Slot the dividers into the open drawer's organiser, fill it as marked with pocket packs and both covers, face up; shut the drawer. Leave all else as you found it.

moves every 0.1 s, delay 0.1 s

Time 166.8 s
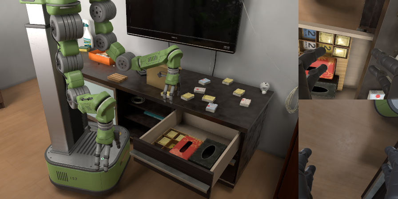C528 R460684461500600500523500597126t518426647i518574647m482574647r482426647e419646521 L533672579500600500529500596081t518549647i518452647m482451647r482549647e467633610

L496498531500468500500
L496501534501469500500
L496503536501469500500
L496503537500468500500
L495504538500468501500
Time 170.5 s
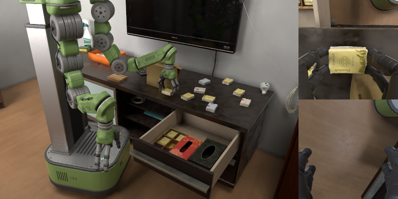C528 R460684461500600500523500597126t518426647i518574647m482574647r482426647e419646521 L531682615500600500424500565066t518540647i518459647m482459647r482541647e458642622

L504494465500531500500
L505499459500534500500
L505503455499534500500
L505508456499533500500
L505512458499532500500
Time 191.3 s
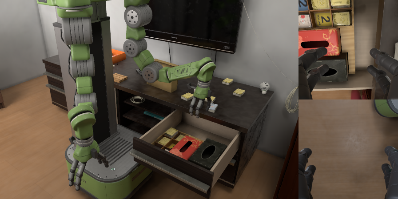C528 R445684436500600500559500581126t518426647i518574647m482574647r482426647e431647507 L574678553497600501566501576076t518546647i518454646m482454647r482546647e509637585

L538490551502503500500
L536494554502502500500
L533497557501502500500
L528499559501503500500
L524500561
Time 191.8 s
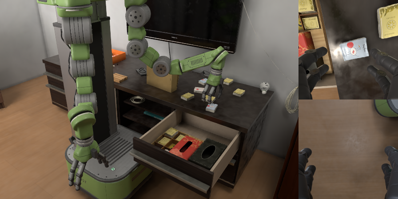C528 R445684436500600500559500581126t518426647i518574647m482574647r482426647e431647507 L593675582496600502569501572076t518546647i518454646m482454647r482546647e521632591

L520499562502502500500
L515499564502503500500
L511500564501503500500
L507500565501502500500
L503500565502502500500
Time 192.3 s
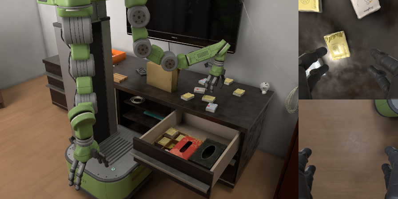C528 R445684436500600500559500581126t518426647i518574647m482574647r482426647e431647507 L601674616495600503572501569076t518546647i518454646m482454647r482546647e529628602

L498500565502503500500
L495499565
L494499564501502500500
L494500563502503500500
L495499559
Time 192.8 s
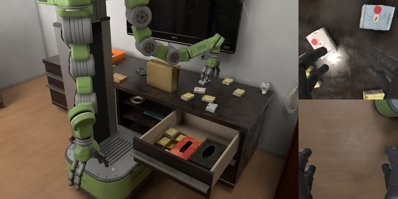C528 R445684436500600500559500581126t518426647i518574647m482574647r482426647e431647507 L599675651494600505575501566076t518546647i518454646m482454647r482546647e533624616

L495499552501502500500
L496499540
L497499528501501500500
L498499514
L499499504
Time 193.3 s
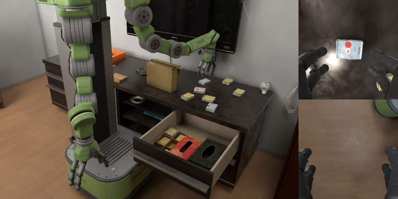C528 R446684436500600500559500581126t518426647i518574647m482574647r482426647e431647507 L598675670494600506577501564076t518546647i518454646m482454647r482546647e536619626

hold
L499498500
L499501500
Re500501500 L500511499e499500499
L500521499501501500500
L500524499
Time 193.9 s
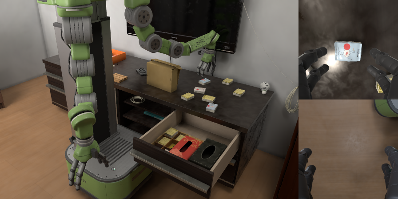C528 R445684436500600500559500581126t518426647i518574647m482574647r482426647e431647507 L598678670494600506577501564076t518546647i518454646m482454647r482546647e536619626

L499523500500501499500
L499521501
L498518501
L498511500
L499503500
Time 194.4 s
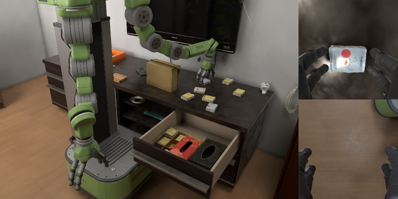C528 R445684436500600500559500581126t518426647i518574647m482574647r482426647e431647507 L598690671494600507578500563076t518546647i518454646m482454647r482546647e536622626

hold
Lt500497500i500503500m500503500r500497500
Lt500495500i500505500m500505500r500495500
Lt500495500i500505500r500495500
Lt500495500i500505500m500505500r500495500
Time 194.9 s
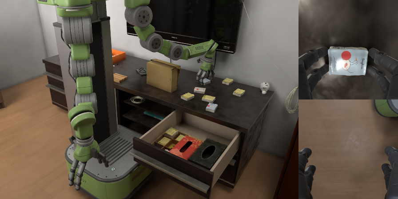C528 R445684436500600500559500581126t518426647i518574647m482574647r482426647e431647507 L598690671495600507578500563068t518542647i518458646m482458647r482542647e536622626

Lt500495500i500505500m500505500r500495500
Lt500499500i500502500m500502500r500498500
Lt500499500i500502500m500502500r500498500
Lt500499500i500502500m500502500r500498500
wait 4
L499498500
hold
hold
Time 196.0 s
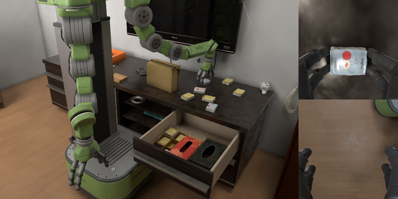C528 R445684436500600500559500581126t518426647i518574647m482574647r482426647e431647507 L598690671495600507578500563063t518540647i518460647m482460647r482540647e536622626

L499499499
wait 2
L498488495
L495477488
L489476473500499500500
L484481458500498501500
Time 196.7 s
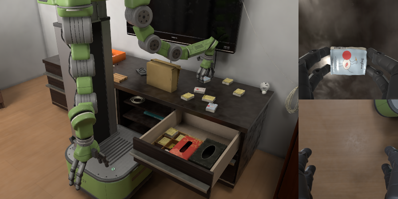C528 R445684436500600500559500581126t518426647i518574647m482574647r482426647e431647507 L596683665495600507577499563063t518539647i518460647m482460647r482540647e532624622

L481488447500497501500
L480494441499497501500
L478499439499497501500
L478500439499497501500
L478500438499497501500
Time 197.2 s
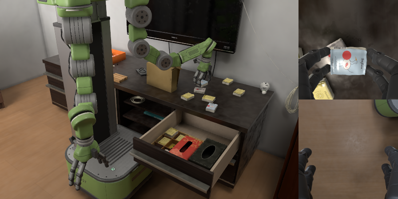C528 R445684436500600500559500581126t518426647i518574647m482574647r482426647e431647507 L585680634494600507574499567063t518539647i518460647m482460647r482540647e516632605

L478500439499497501500
L477501440499497501500
L475503440499497500500
L472504442499497500500
L469505443499497501500
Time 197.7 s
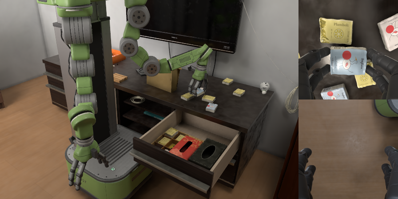C528 R445684436500600500559500581126t518426647i518574647m482574647r482426647e431647507 L572681602495600507570499571063t518539647i518460647m482460647r482540647e500636596

L467507445499497501500
L464509446499497501500
L462509448499497501500
L460510451499497501500
L458512453498497501500
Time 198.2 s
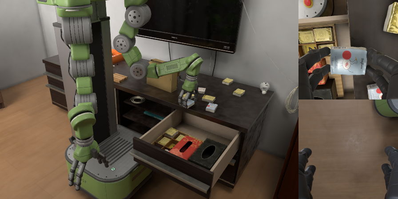C528 R445684436500600500559500581126t518426647i518574647m482574647r482426647e431647507 L552685574494600507566499575063t518539647i518460647m482460647r482540647e486640596

L457513453498497501500
L456513454499497501500
L456513454499497501500
L456513454499497501500
L457512456499497501500
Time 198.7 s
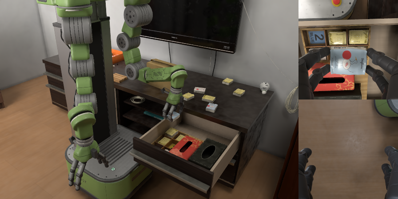C528 R445684436500600500559500581126t518426647i518574647m482574647r482426647e431647507 L527692547494600507562499579063t518539647i518460647m482460647r482540647e482644600

L460511459499497501500
L464510463498497501500
L472508471
L480505480499499501500
L489503490
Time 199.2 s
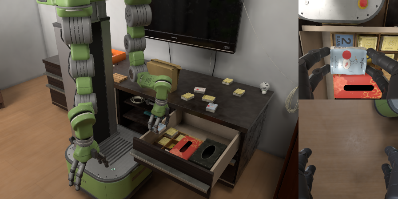C528 R445684436500600500559500581126t518426647i518574647m482574647r482426647e431647507 L512696532493600506559499581063t518539647i518460647m482460647r482540647e486647597

hold
hold
hold
hold
hold
hold
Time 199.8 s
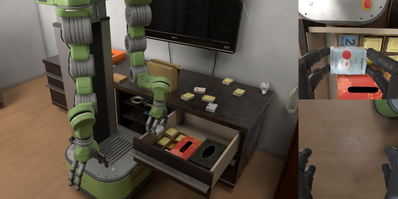C528 R445684436500600500559500581126t518426647i518574647m482574647r482426647e431647507 L511697531492600505559500581063t518539647i518460647m482460647r482540647e486647597

L500500501
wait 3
L499511501
L498523502
L497533503
L496536503
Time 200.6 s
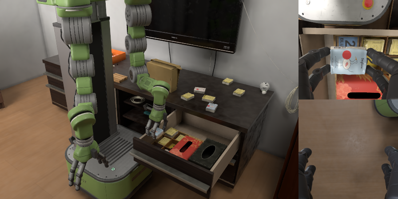C528 R445684436500600500559500581126t518426647i518574647m482574647r482426647e431647507 L511706531492600506559500581063t518539647i518460647m482460647r482540647e485648599

L496533503
L498526502
L499521502
L499518501
L499516500
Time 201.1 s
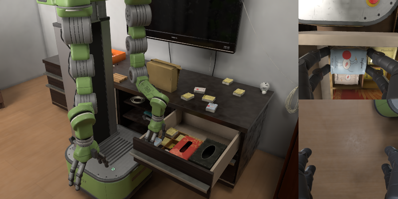C528 R445684436500600500559500581126t518426647i518574647m482574647r482426647e431647507 L510720532492600506559500581063t518539647i518460647m482460647r482540647e485649599

L500515501
L500509501t500501500i500499500m500500499r500500499
Lt500504500i500496500m500497500r500504500
Lt500506500i500494500m500494500r500506500
L500499500t500505500i500495500r500505500
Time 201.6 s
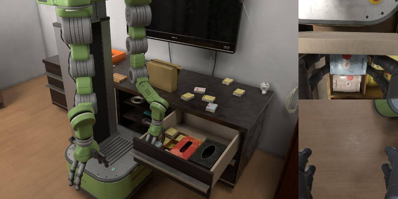C528 R445684436500600500559500581126t518426647i518574647m482574647r482426647e431647507 L509725532492600505559500581071t518543647i518457647m482457647r482543647e485649599

hold
hold
hold
L502487501t500497500i500503500m500503500r500497500
L505473503500499499500t500495500i500505500m500505500r500495500
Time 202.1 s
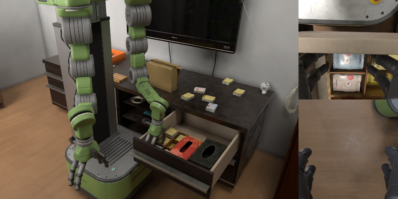C528 R445684436500600500559500581126t518426647i518574647m482574647r482426647e431647507 L510722532493600505559500581075t518546647i518454647m482455647r482545646e485649599

L514462508499497498500r500495500
L523456513498494497500t500499500i500502500m500502500r500498500
L533455517497489496500t500499500i500502500m500502500r500498500
L540457520497486494500t500499500i500502500r500498500
L544459523498485493500m500502500
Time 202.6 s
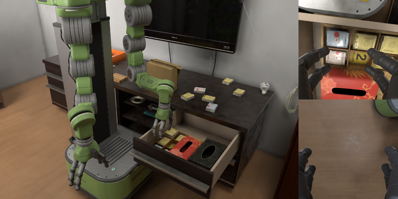C528 R445684436500600500559500581126t518426647i518574647m482574647r482426647e431647507 L524700539499600499546501589066t518541647i518459647m482459647r482541646e482647602

L545462525498485493500t500499500m500501500r500499500
L546466529498485492500
L546470534499485492500
L546474538500484492500
L545479542500484491500
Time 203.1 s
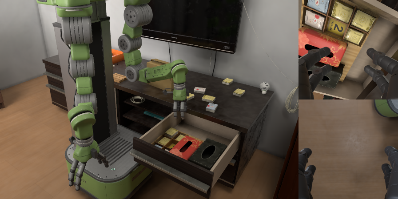C528 R445684436500600500559500581126t518426647i518574647m482574647r482426647e431647507 L549682555512599497520501598065t518540647i518460647m482460647r482540646e482646599

L544485546500484491500
L542490549500484491500
L540494552501485491500
L538498553502485492500
L537499554502485492500
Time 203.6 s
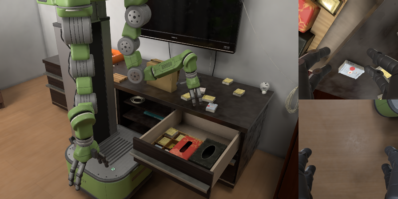C528 R445684436500600500559500581126t518426647i518574647m482574647r482426647e431647507 L572677581527596502492501600065t518540647i518460647m482460647r482540646e486646595

L537500554502485492500
L537500554503485492500
L537500553503486492500
L537500554503486492500
L537500554504485492500
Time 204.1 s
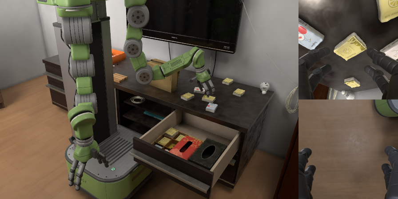C528 R445684436500600500559500581126t518426647i518574647m482574647r482426647e431647507 L593677609538592513466500594065t518540647i518460647m482460647r482540646e497647596

L537500554504485492500
L537500553504485492500
L537500553505485493500
L537500553505485493500
L538500553505485493500
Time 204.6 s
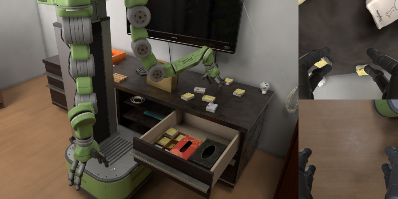C528 R445684436500600500559500581126t518426647i518574647m482574647r482426647e431647507 L614678638543585531442500581065t518540647i518460647m482460647r482540646e514644602

L537500552505486493500
L534499548505487494500
L529499542505489495500
L523499533505491496500
L516499524503493497500
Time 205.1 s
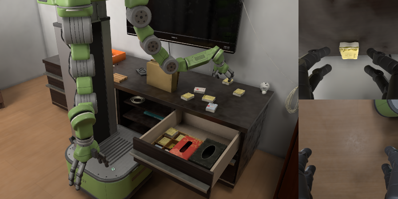C528 R445684436500600500559500581126t518426647i518574647m482574647r482426647e431647507 L631678662542578547425500567065t518540647i518460647m482460647r482540646e531635609

L508499513
L503498504501499499500
L500499500
hold
hold
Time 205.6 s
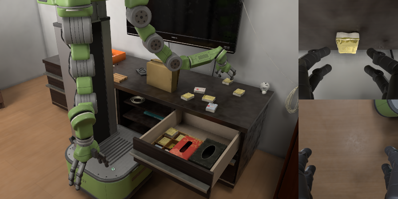C528 R445684436500600500559500581126t518426647i518574647m482574647r482426647e431647507 L633678665541576550423500564065t518540647i518460647m482460647r482540646e534633611

hold
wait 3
L505507506
L510514513500501500500
L512516514
L511516513
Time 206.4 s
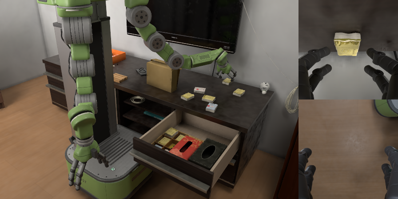C528 R445684436500600500559500581126t518426647i518574647m482574647r482426647e431647507 L637683670541577549424500565065t518540647i518460647m482460647r482540646e538630613

L509514511
L507512509e511492507
Re500498500 L503507505e505498504
L500502502e501500502
hold
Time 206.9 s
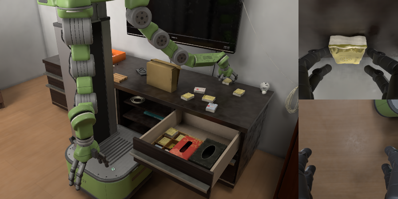C528 R446684436500600500559500581126t518426647i518574647m482574647r482426647e431646507 L640688674542576549424500565065t518540647i518460647m482460647r482540646e543626616

Lt500497500i500503500m500503500r500497500
Lt500492500i500508500m500508500r500492500
Lt500492500
Lt500499500i500502500m500502500r500498500
Lt500499500i500503500m500503500r500498500
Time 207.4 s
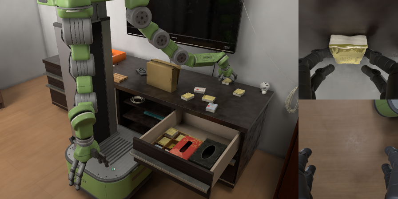C528 R445684436500600500559500581126t518426647i518574647m482574647r482426647e431646507 L640688674542576549424500565052t518534647i518466647m482466647r482534647e543626616

Lt500498500r500498500
hold
Li500502500r500498500
Lt500498500i500503500m500502500r500498500
Lr500498500
Lr500498500
Lt500498499i500503499m500502499
Lr500498499
Lr500499500
L499498499r500499500
L496492495
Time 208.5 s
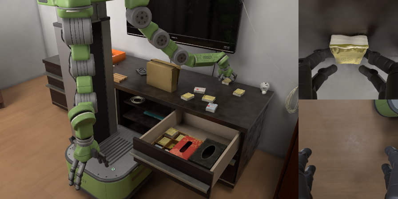C528 R445684436500600500559500581126t518426647i518574647m482574647r482426647e431646507 L640688674542576549424500565045t518531646i518469646m482471646r482529646e543626616

L492485488
L485485480
L480489474i500502500
L478494470
L478497469
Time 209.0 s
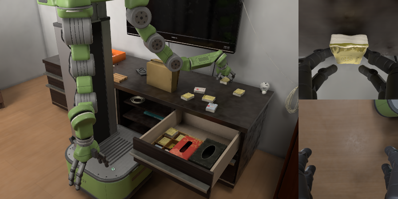C528 R445684436500600500559500581126t518426647i518574647m482574647r482426647e431646507 L631683660542576549424500565046t518531646i518469646m482471646r482528646e532636609

L477499469
L477499469
L479499470
L480500472
L483503478
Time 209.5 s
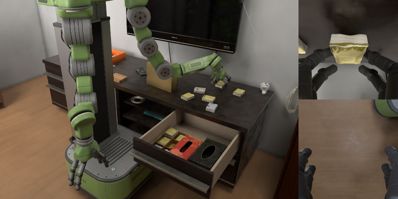C528 R445684436500600500559500581126t518426647i518574647m482574647r482426647e431646507 L621683646542576549424500565046t518531646i518469647m482471646r482528646e519644601

L488506485
L493509491
L497511495
L498509498
L499506500
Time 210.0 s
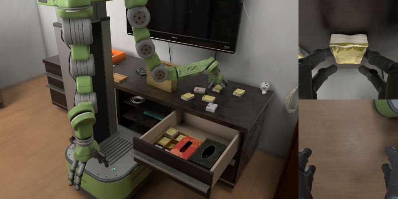C528 R445684436500600500559500581126t518426647i518574647m482574647r482426647e431646507 L617687641542576549424500565046t518531646i518469647m482471646r482528646e515645599

Lt500501500i500501500m500498500r500502500
Lt500505500i500496500m500493501r500507500
Lt500508500i500492500m500490501r500511500
Lt500507500i500491500m500491500
Li500494500
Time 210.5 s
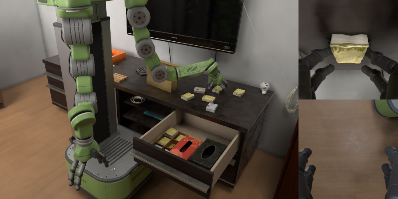C528 R445684436500600500559500581126t518426647i518574647m482574647r482426647e431646507 L617688641542576549424500565059t518538646i518463647m482463647r482537646e515646599

Lm500497500
hold
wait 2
L499489500t500504500i500496500m500496500r500505500
L499479500500501500500t500509500i500491500m500491500r500510500
L498479500499503500500
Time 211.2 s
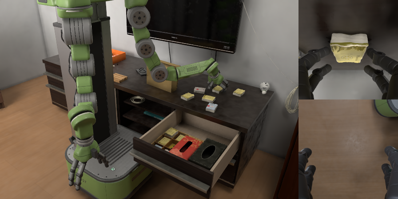C528 R445684436500600500559500581126t518426647i518574647m482574647r482426647e431646507 L617685641542576549424500565068t518542646i518458647m482458647r482542646e515645599

L497486500498506502500
L498490501495515505500
L498494501493524508500
L498494502492528510500
L498495502493529512500
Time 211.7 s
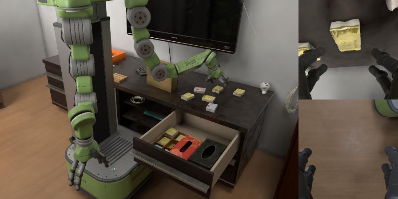C528 R445684436500600500559500581126t518426647i518574647m482574647r482426647e431646507 L616679641546584531444500583081t518548646i518452647m482451647r482549646e515644603

L500494502495530512500
L500495501496529512500
L499495501497529513500
L499495501499529513500
L499495501500529513500
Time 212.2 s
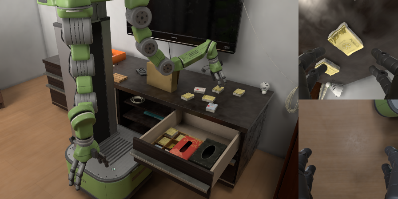C528 R445684436500600500559500581126t518426647i518574647m482574647r482426647e431646507 L616677641533594501496500600081t518548646i518452647m482451647r482549646e527637612

L499496500502529513500
L499495500503529512500
L499495499505529512500
L499495499506529512500
L499496499506527510500
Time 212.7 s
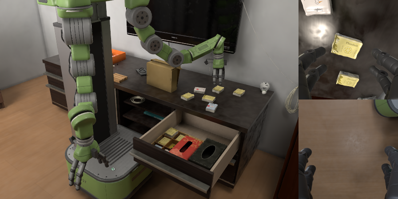C528 R445684436500600500559500581126t518426647i518574647m482574647r482426647e431646507 L615676640508600496548500588081t518548646i518452647m482451647r482549646e540626615

L499497499504517506500
hold
L499499500
hold
L500501500
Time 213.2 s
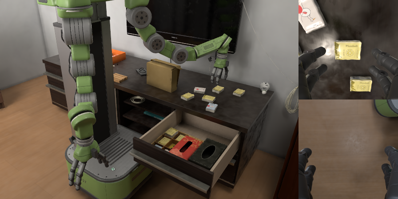C528 R445684436500600500559500581126t518426647i518574647m482574647r482426647e431646507 L614675640500600499565500576081t518548646i518452647m482451647r482549646e542623615

L500511499500499500500
L500521498500497500500
L500525498
L500523498501498499500
L500521499
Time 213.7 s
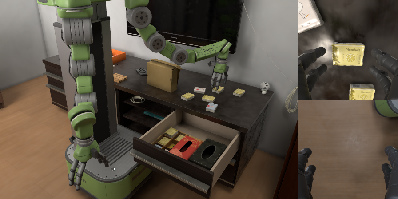C528 R446684436500600500559500581126t518426647i518574647m482574647r482426647e431646507 L615685639500600500562500578081t518549646i518452647m482451647r482549646e542625614

L499518500
L499510500
hold
hold
Lt500496500i500503500m500503500r500497500
Lt500490500i500508500m500508500r500491500
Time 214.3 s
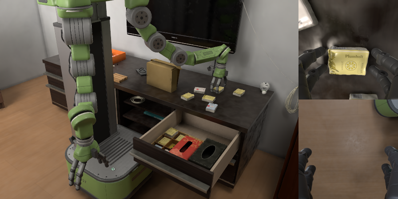C528 R445684436500600500559500581126t518426647i518574647m482574647r482426647e431646507 L615690639500600500562500578080t518548646i518452647m482452647r482549646e541626614

Lt500498500i500501500m500501500r500498500
Lt500499500i500502500m500502500r500498500
Lt500498500i500502500m500502500r500498500
Lt500496500i500505500m500505500r500495500
Lt500495500i500505500m500505500r500495500
Lt500496500i500505500m500505500r500495500
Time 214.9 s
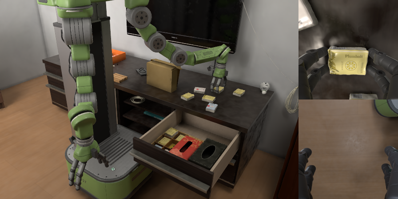C528 R445684436500600500559500581126t518426647i518574647m482574647r482426647e431646507 L615690639500600500562500578067t518541646i518458647m482458647r482542646e541626614

Lm500505500
Lt500499500i500502500m500502500r500498500
Lt500499500i500502500m500502500r500498500
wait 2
L496488496
L492477490
L482475476
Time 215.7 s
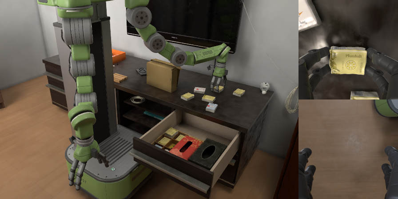C528 R446684436500600500559500581126t518426647i518574647m482574647r482426647e431646507 L613686637501600500562499578063t518539647i518460647m482460647r482540646e540628613

L471480463
L464488454499499501500
L462495449
L460499447
L460500447
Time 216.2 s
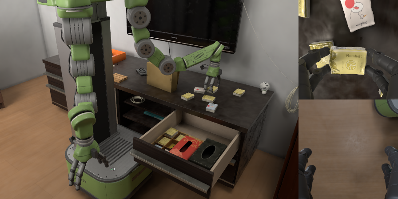C528 R445684436500600500559500581126t518426647i518574647m482574647r482426647e431646507 L595680613501600500561499579063t518539647i518460647m482460647r482540646e521638601

L460500448500499501500
L460500448
L460502447
L460504448499499501500
L460507448
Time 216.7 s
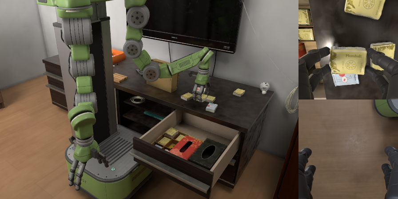C528 R445684436500600500559500581126t518426647i518574647m482574647r482426647e431646507 L574681585501600501560499580063t518539647i518460647m482460647r482540646e500643594

L460510448
L461513449
L461516450499499501500
L461518450
L462519451
